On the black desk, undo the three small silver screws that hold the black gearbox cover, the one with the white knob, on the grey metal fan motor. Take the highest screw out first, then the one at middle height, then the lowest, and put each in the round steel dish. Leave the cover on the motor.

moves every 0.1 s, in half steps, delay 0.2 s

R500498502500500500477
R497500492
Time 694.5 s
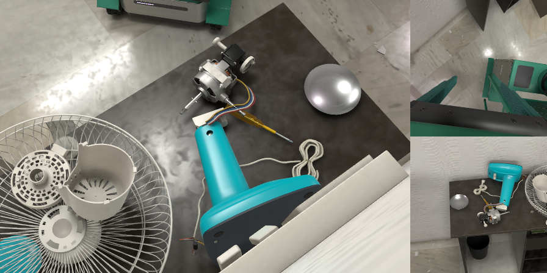C571 R555666527500600500401500517128e460564546

R493504475500502500500
R483510447500506500500
R474514420500508500500
R465516397500510500500
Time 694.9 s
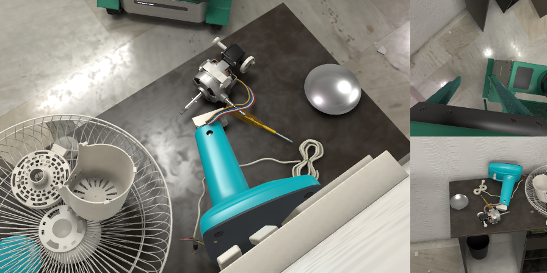C571 R553667521500600500402500518105e459564546

R462518388498512500500
R461518384498512500500
R461520384500512500500
R461520384500512502500
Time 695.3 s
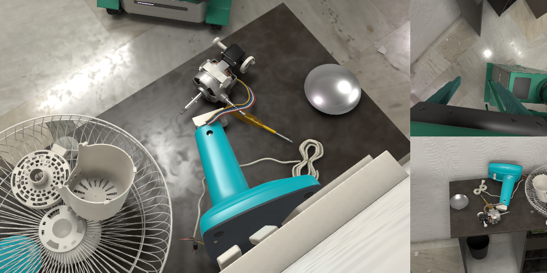C571 R546670500501600500403500525105e459564543

R461520384498512502500
R461518384498512500500
R461520382498512500500
R461518382498512500500e544522439
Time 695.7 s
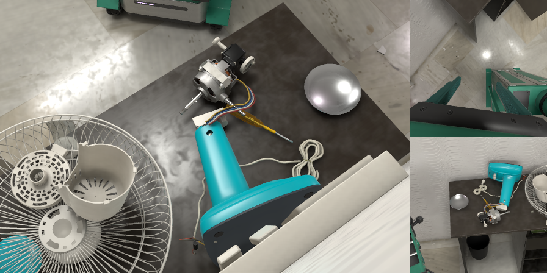C571 R538675475500600501406500534105e462565536

R461520386498512500500
R461518384498512500500
R461518384498512500500
R461520382498512500500
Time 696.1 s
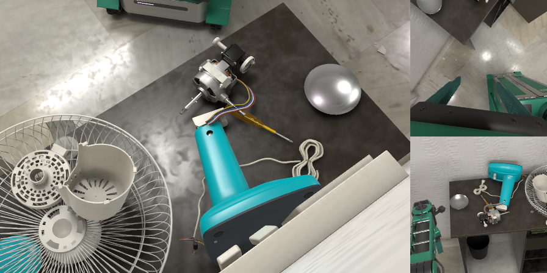C571 R529680446500600500410500543105e470570524

R461520384500512500500
R463520386500512500500
R461520384498512500500
R463518384498512500500
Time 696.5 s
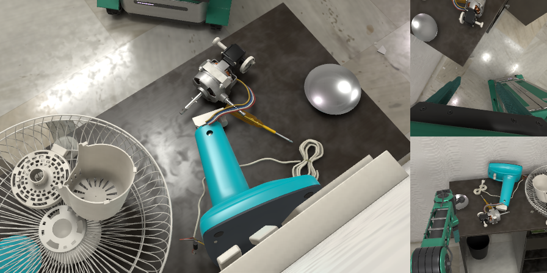C571 R521683424500600501413500550105e473575512

R461518384498512500500
R461520382498512500500
R461518386498510500500
R461520382498512500500
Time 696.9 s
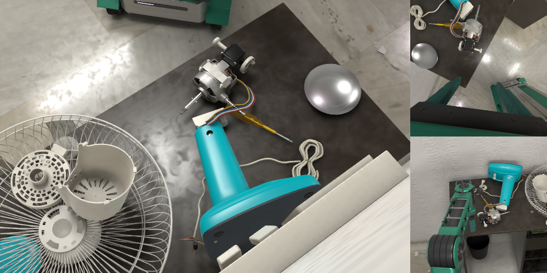C571 R512688395500600501419500558105e474587488

R461520384498512500500
R462520388498510500500
R466518395498510500500
R473514418498510500500
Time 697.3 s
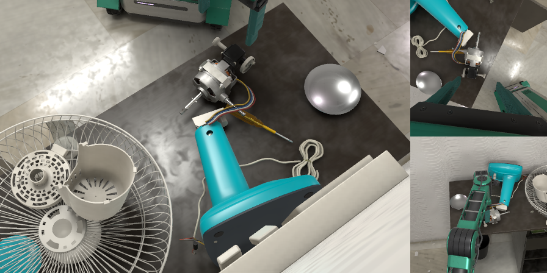C571 R504693370500600501423499564105e470605467

R481510445498506500500
R490504472
hold
R501498504
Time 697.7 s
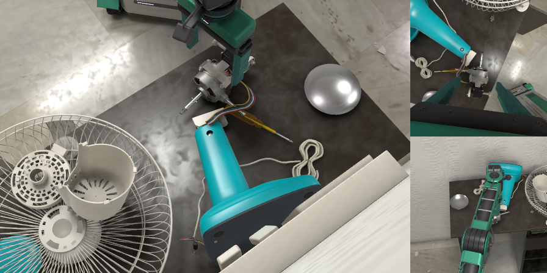C571 R499695356500600501427500568105e468618456

R501498504
hold
R501498506500500500483
R501502506496500503500
R501506504491500509500
R505512507482500518500
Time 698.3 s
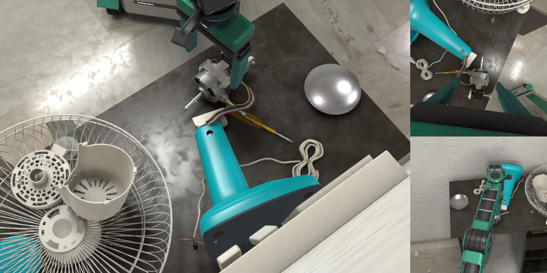C571 R499696355500600500427500568105e468620456

R503522508472500527500
R507522511466500532500
R503524508463500533500
R501524508463500535500
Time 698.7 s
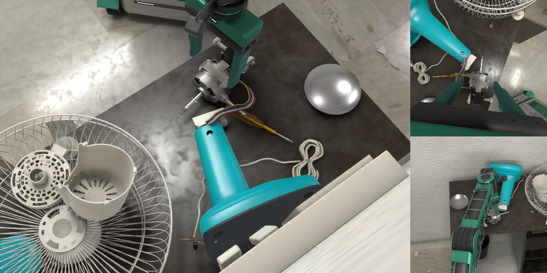C571 R500699356489599488427500568088e478613464

R501526510463500535500
R501528508468500530500
R503534508477500521500
R499540506486500514500
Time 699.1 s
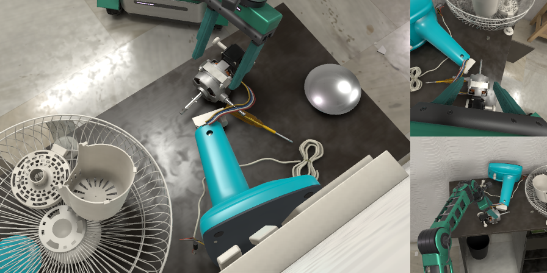C571 R500705357467587464427500568088e503612482

R499542504
R502534502
R500524502
R500512502500500500460
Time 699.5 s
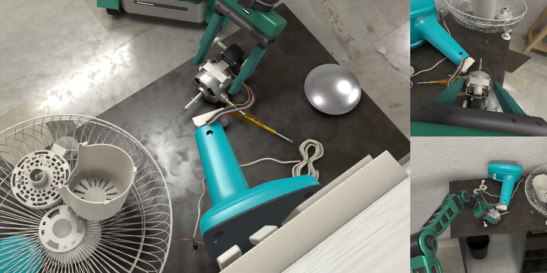C571 R500714358458579455427500568088e514619487

R502502502500500500460
R502498502500500500460
hold
R499498504498500500460
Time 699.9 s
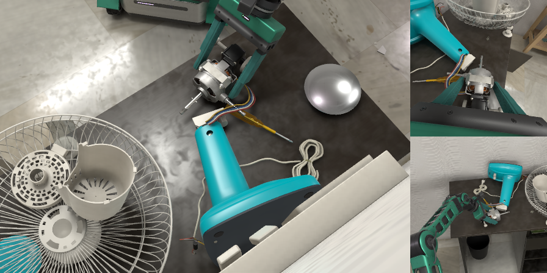C571 R500717358458579455427500568088e514620486

R499498504500500500490
R499498504500500500490
R499498504500500500490
hold
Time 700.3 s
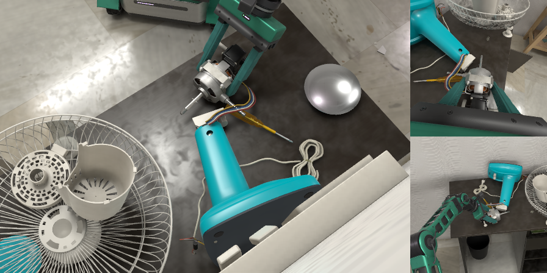C571 R500717358458579455426500568073e514619486

hold
hold
hold
R497496506
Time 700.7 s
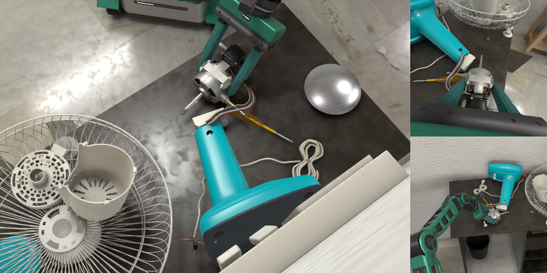C571 R500717358458579455426500568073e514619486

R493492509500502500500
R481490520500506500500
R470486530498512500500
R456486530498516500500e495506489
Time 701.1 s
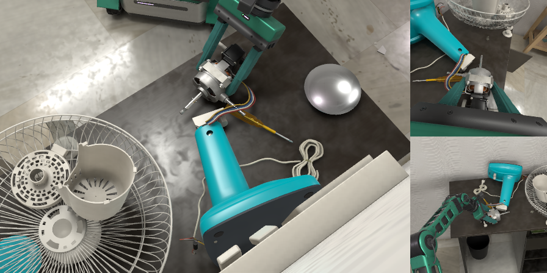C571 R499717359458579455427500568073e514618487

R443488523500520500500
R433490505500522502500
R431484487498522502500
R439486474498520500500
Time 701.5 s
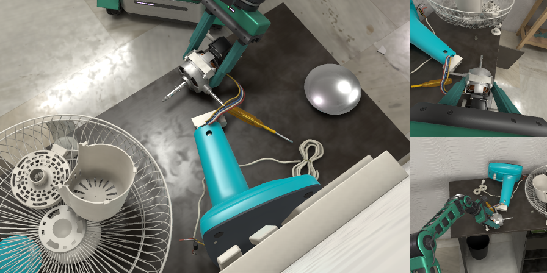C571 R491717364454579460434500576073e513616488

R448488463498518500500
R470494450500514502500
R488492440498508502500
R498494439498504502500
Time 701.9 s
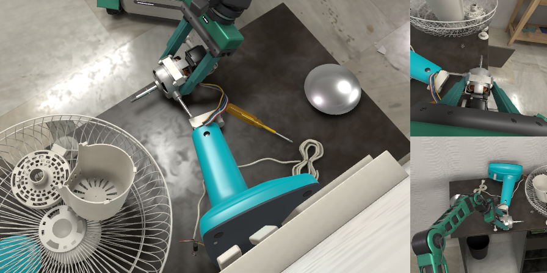C571 R476716357448579468448500585073e506622476

R503494446498504500500
R510496455
R511494465
R512492473498500502500
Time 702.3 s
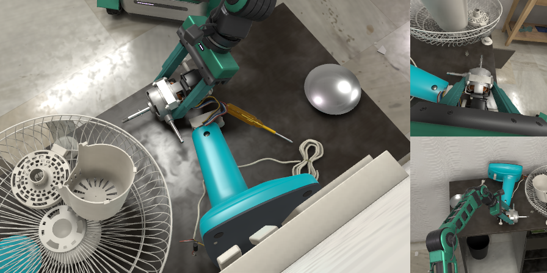C571 R476716344447579471452500588073e501633465

R511494477
R506492483
R498492486
R492492487
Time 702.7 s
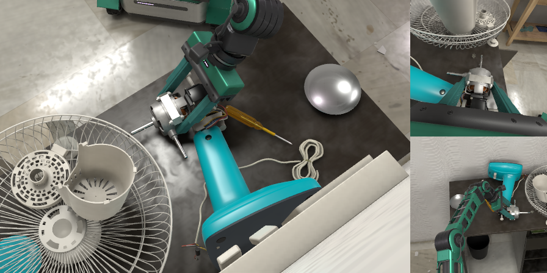C571 R478717338446579471452500588073e498640460

R490494487
R490494487
R489494489
R493494493
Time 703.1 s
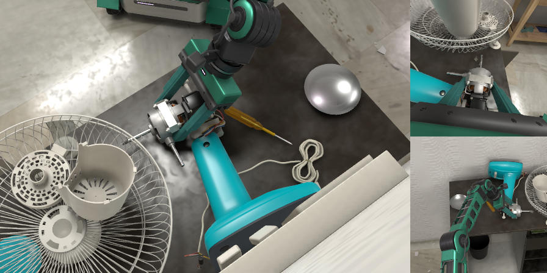C571 R476716334446579471452500588073e495643457

R496492499
hold
R499492504
hold
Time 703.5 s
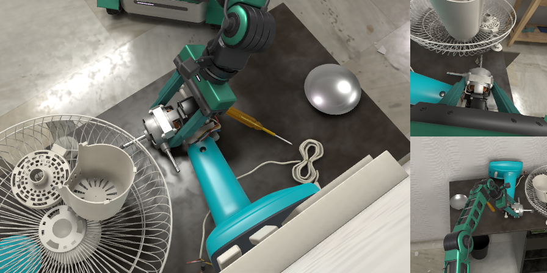C571 R474717332446579471452500588073e493645455

hold
hold
R499492504
R496492501
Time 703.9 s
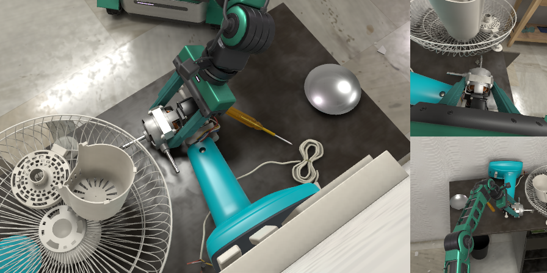C571 R474717331446579471452500588073e493645455

R492492497498500500500
R489492494496500499500
R487492494
R485490494496500499500
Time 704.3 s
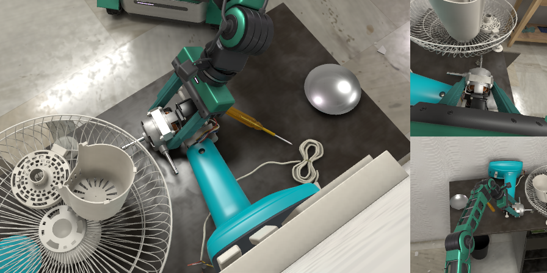C571 R473717330447579470452501588073e491646454

R485490492494500499500
R487490492
R491492495
R492490497
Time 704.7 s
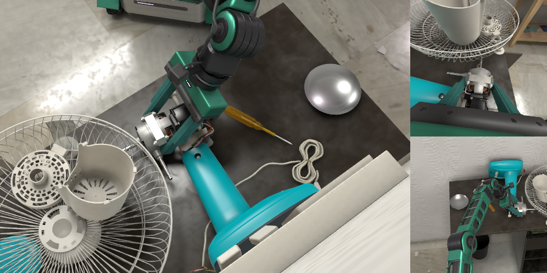C571 R470717327448579468452503588073e489647452

R498490500
R502490500
R504490503496502501500
hold
